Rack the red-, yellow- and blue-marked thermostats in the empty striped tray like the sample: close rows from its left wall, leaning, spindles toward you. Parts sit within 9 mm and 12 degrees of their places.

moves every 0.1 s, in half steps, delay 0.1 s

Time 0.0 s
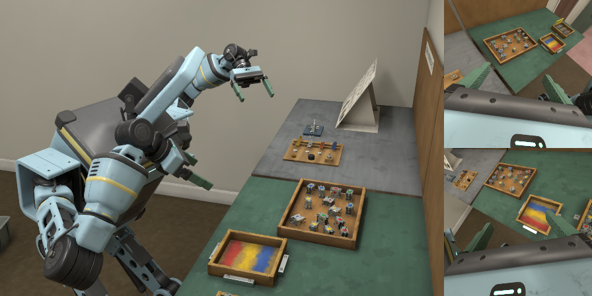C522 R481632527568565534534513407110e414650461 L526622666535556425409501459110e450641723

hold
B500501501
B500504504
B500508508
B501511511
B501515515
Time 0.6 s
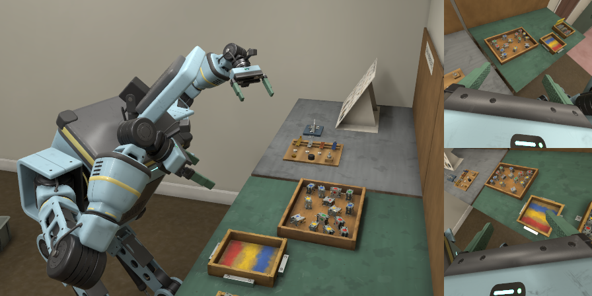C522 R482632529568564535535513407110e417650463 L526622669536556425409501458110e449641725

B501519519
B501522522
B501525525
B500528528
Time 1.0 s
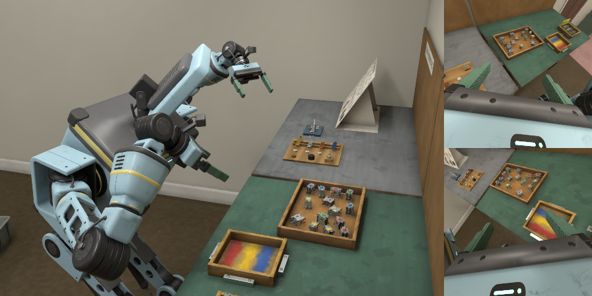C522 R491632540566564539541513409110e429650470 L527622682540556427412501453110e447641733

B500530531
B501532533
B501534535
B501535536
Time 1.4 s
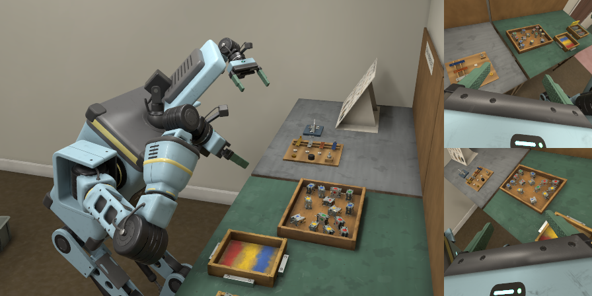C522 R504632560562564545549513414110e449650484 L526622705546556431417501445110e442641748

B501536537
B501537538
B500538538
B500538538
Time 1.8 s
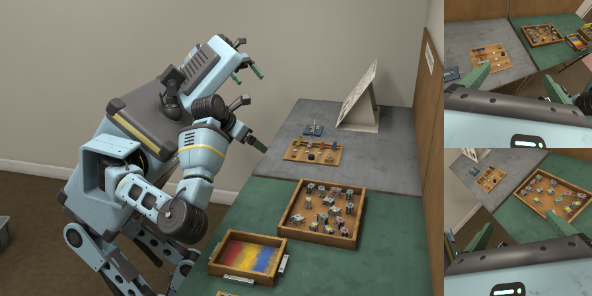C522 R518632585556564552558513420110e471650504 L523622732554556437424501436110e435641765

B501537537
B501536537
B501535536
B501534534
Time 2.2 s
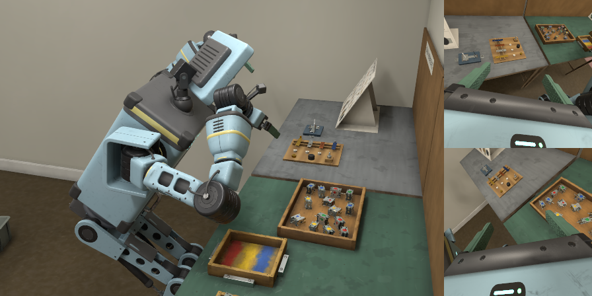C522 R528632613550565558567513427110e492650527 L516622759561556444432501427110e425641782

B501532533
B501530531
B501527528
B500524524
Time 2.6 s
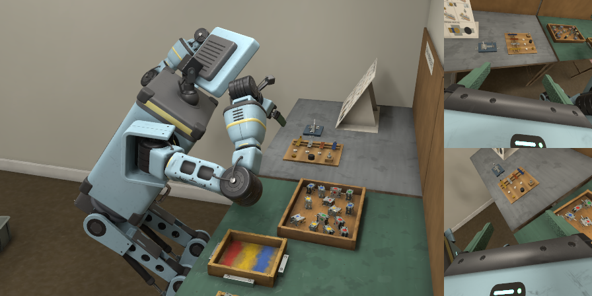C522 R535632638544565563575513435110e508650548 L508622782566556450440501420110e414641795

B500521521
B501518519
B501515515
B501512511
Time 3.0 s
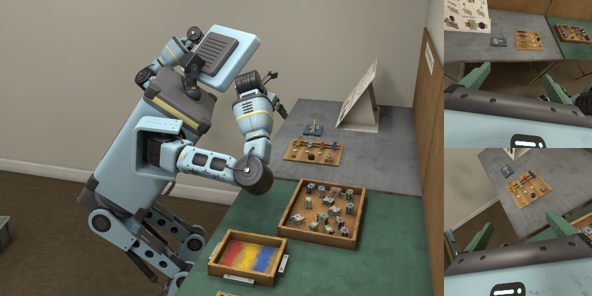C522 R538632655540565565579513440110e516650564 L501622797570556455445501416110e407641804

B500508508
hold
hold
hold
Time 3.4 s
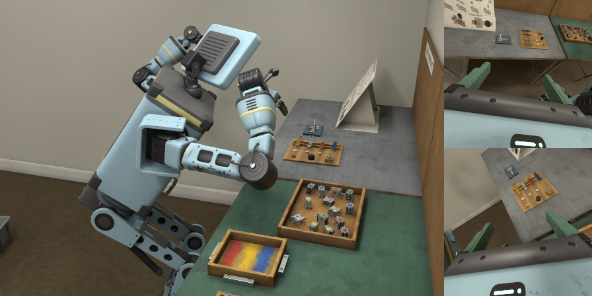C522 R538632662538565566580513442110e520650570 L498622803571556457447501415110e404641807

hold
hold
hold
hold
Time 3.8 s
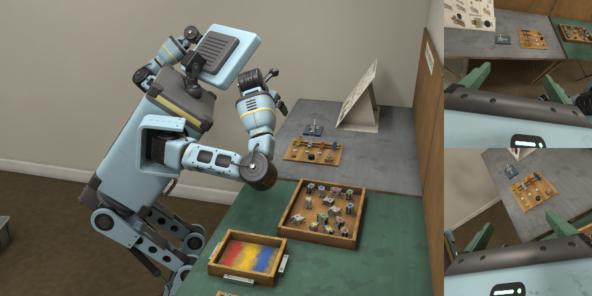C522 R538632661538565566580513442110e519650569 L498622802571556457447501415110e404641807

R509494488498508501460
R516492475494520502460
R530506453489534506460
R542524434486546509460
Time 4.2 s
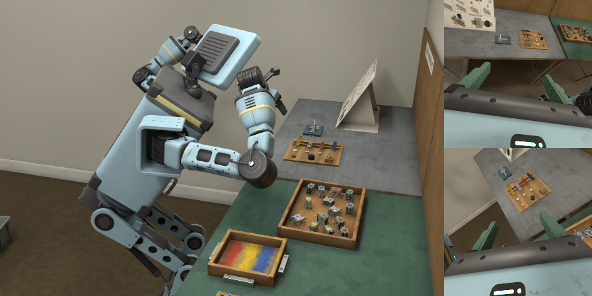C522 R541631657544567560574512433080e519648568 L498622802571556457447501415110e404641807

R549536424487554511473
R549542424487558511500e478482470
R550548422488558513500e474474469
R549550420488558515500e471468468
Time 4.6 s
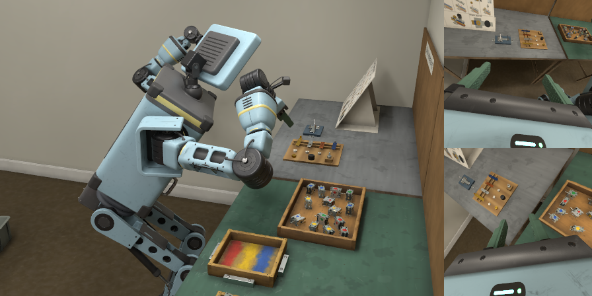C522 R553641638557577528534509406046e513643561 L498622802571556457447501415110e404641807

R548552423491556516500e479478478
R550554422494556517500e484480487
R551556424496556518500e491488493
R547554425496554518500e493488494
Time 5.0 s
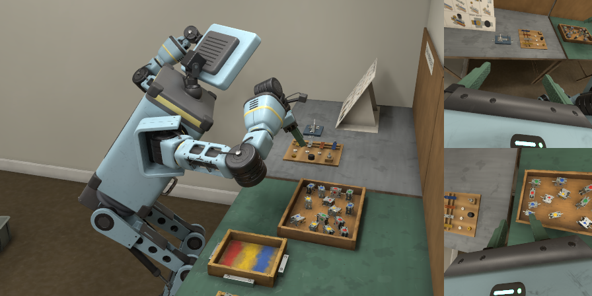C522 R563652623553585502496506400046e510639557 L498622802571556457447501415110e404641807

R547560425498554518500e497496497
R546558428499552515500
R542560435501546515500
R535554449502536512500
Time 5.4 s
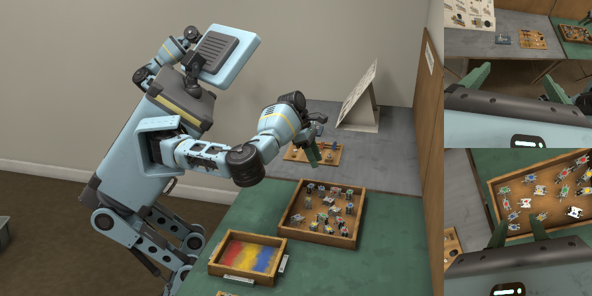C522 R573665606538591483456501410046e509639557 L498622802571556457447501415110e404641807

R522538466503524508500
R513522483501512502500
R506512493500506500500
R502506499
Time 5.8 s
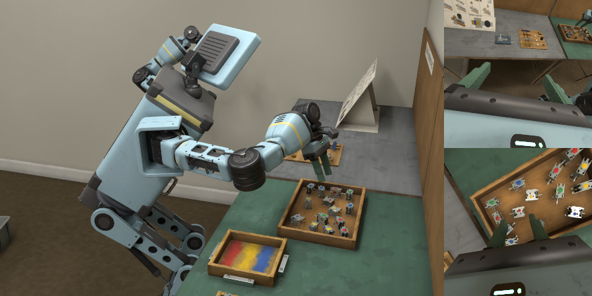C522 R577673600531593478442500418046e510642557 L498622802571556457447501415110e404641807

R500502500
hold
R500500500
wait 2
R502522499
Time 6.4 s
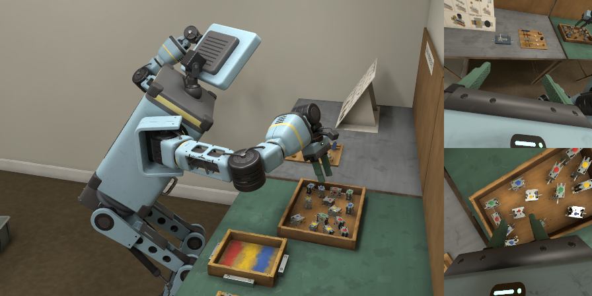C522 R577673600531593478442500419046e510643557 L498622802571556457447501415110e404641807

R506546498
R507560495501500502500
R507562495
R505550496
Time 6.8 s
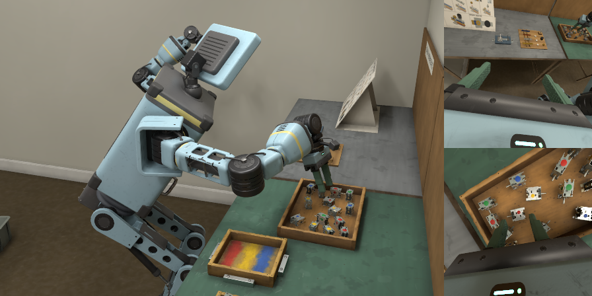C522 R578683599530593478442500419046e510647557 L498622802571556457447501415110e404641807

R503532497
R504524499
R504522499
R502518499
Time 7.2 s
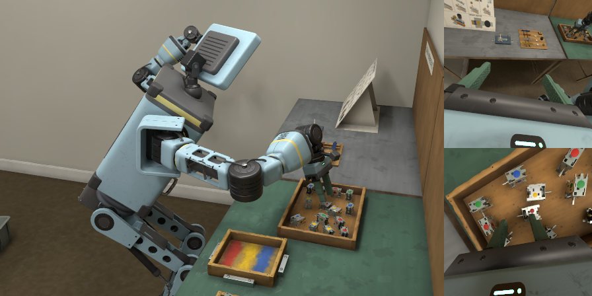C522 R579690599530593478442500419046e509651556 L498622802571556457447501415110e404641807

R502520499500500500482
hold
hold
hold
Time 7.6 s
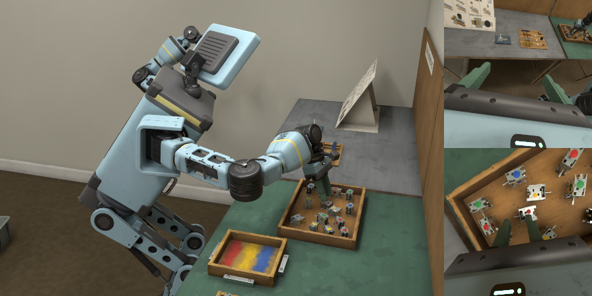C522 R579690598530592477442499419029e510651557 L498622802571556457447501415110e404641807

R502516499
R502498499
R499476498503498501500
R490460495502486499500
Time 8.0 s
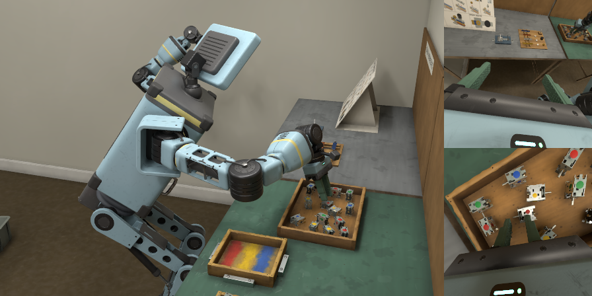C522 R579689598530593477442499419028e510651557 L498622802571556457447501415110e404641807

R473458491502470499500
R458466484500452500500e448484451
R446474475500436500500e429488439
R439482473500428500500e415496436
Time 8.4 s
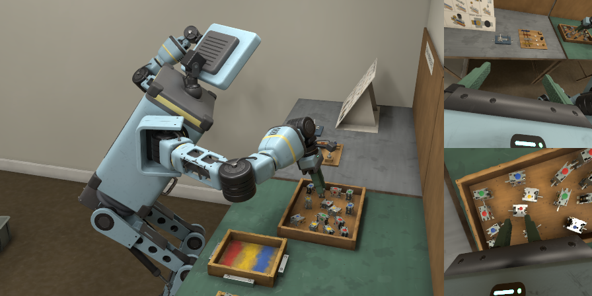C522 R572681596535593487467499406028e503647550 L498622802571556457447501415110e404641807

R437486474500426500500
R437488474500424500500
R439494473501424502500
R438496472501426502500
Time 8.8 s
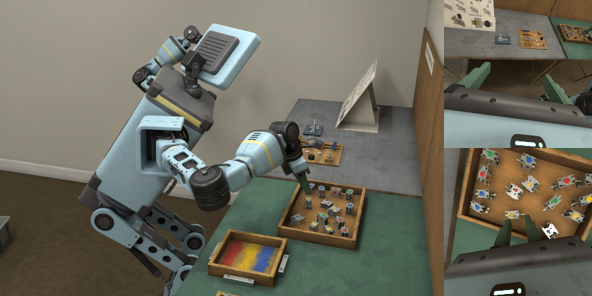C522 R557678589535593511530500405028e480647536 L498622802571556457447501415110e404641807

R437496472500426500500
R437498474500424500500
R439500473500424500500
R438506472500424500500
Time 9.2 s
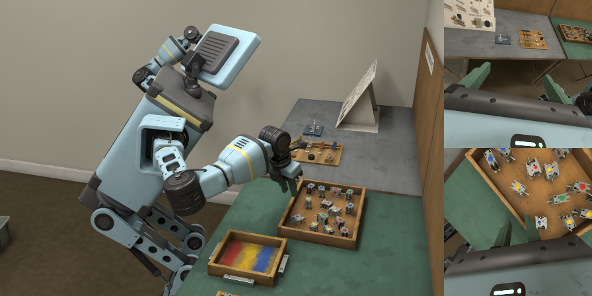C522 R544677584526593527572500431028e468647532 L498622802571556457447501415110e404641807

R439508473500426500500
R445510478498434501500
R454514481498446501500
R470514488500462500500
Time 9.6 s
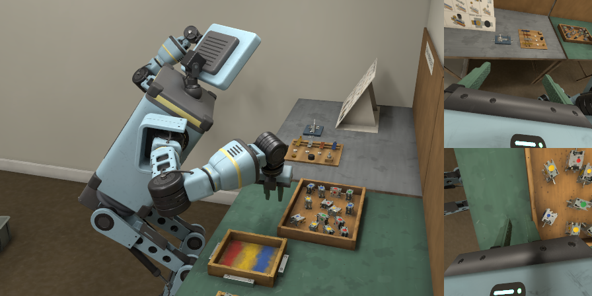C522 R532679578509593536597500476028e458646530 L498622802571556457447501415110e404641807

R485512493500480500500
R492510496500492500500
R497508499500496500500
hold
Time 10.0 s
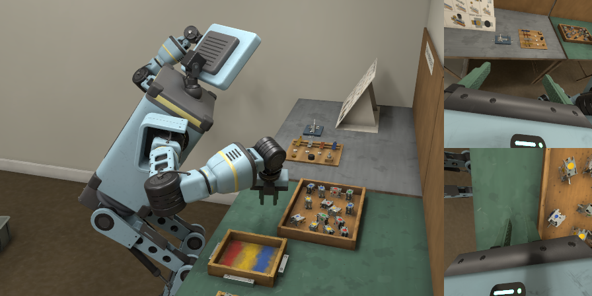C522 R528682577504593537599500490028e456646530 L498622802571556457447501415110e404641807

hold
hold
R511486496500510500517
R527472492503520501500
R552470485504536500500
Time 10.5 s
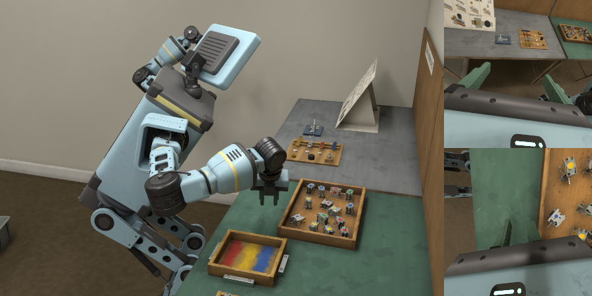C522 R530680576505593537599500485044e457646530 L498622802571556457447501415110e404641807

R573478478506552498500
R585486475507562495500
R590492473507566495500e531498503
R592498472507566495500e532498505
